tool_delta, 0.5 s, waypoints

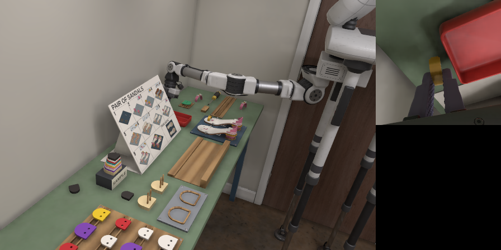R -54 710 1492, -18 95 -26, 84 1 -54, 14. Base. Camera 761, 5 47 88, 99 -11 0

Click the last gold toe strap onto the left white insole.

R494581415499500497494 B500500500
